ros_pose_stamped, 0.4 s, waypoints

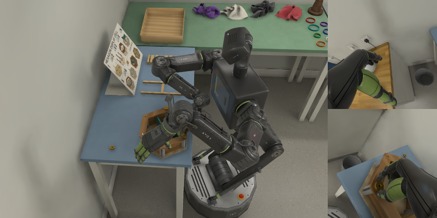R 321 75 966, 0 1 -100, 99 17 0, 8, tips 7 29 125, 24 60 126, 7 45 69, -10 42 62, -22 41 56. L 524 341 1286, -1 0 -100, -100 0 1, 96, tips 15 12 123, 21 -106 124, 4 -106 125, -13 -107 122, -28 -104 102. Base. Camera 621 955 2207, -15 -65 -75, -97 26 -3
right_pose: {position: {x: 0.3210, y: 0.0749, z: 0.9659}, orientation: {x: -0.646, y: -0.763, z: -0.001, w: 0.003}}
right_gripper: {position: 0.0079}
right_thumb: {thumb_x: 0.0067, thumb_y: 0.0294, thumb_z: 0.1252}
right_index: {index_x: 0.0241, index_y: 0.0598, index_z: 0.1260}
right_middle: {middle_x: 0.0070, middle_y: 0.0448, middle_z: 0.0688}
right_ring: {ring_x: -0.0097, ring_y: 0.0417, ring_z: 0.0617}
right_little: {little_x: -0.0219, little_y: 0.0408, little_z: 0.0555}
left_pose: {position: {x: 0.5236, y: 0.3412, z: 1.2862}, orientation: {x: 0.707, y: -0.707, z: -0.005, w: 0.004}}
left_gripper: {position: 0.0960}
left_thumb: {thumb_x: 0.0151, thumb_y: 0.0120, thumb_z: 0.1231}
left_index: {index_x: 0.0211, index_y: -0.1057, index_z: 0.1242}
left_middle: {middle_x: 0.0040, middle_y: -0.1062, middle_z: 0.1253}
left_ring: {ring_x: -0.0125, ring_y: -0.1069, ring_z: 0.1215}
left_little: {little_x: -0.0281, little_y: -0.1044, little_z: 0.1022}
base: {forward: 0.0000, left: 0.0000, turn_left: 0.000}

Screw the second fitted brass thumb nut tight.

right_pose: {position: {x: 0.3205, y: 0.0750, z: 0.9658}, orientation: {x: -0.647, y: -0.763, z: -0.001, w: 0.003}}
right_gripper: {position: 0.0000}
right_thumb: {thumb_x: 0.0212, thumb_y: 0.0466, thumb_z: 0.1189}
right_index: {index_x: 0.0181, index_y: 0.0452, index_z: 0.1200}
right_middle: {middle_x: 0.0069, middle_y: 0.0447, middle_z: 0.0688}
right_ring: {ring_x: -0.0097, ring_y: 0.0417, ring_z: 0.0611}
right_little: {little_x: -0.0217, little_y: 0.0408, little_z: 0.0556}
left_pose: {position: {x: 0.5233, y: 0.3413, z: 1.2863}, orientation: {x: 0.707, y: -0.707, z: -0.005, w: 0.004}}
base: {forward: 0.0000, left: 0.0001, turn_left: 0.000}
